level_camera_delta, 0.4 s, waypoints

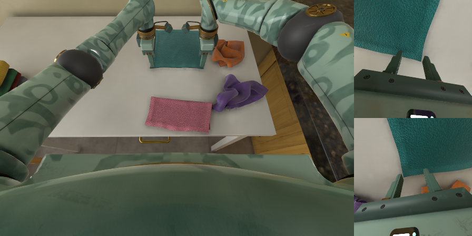R 116 476 480, 1 100 -1, 0 1 100, 50. L -113 479 481, 1 100 -3, 0 -3 -100, 50. Base. Head 0 69. Camera 1291, 0 93 36, 100 0 0

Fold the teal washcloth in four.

R500504501501501501500 L500504502501500501500 B500500500 E499498
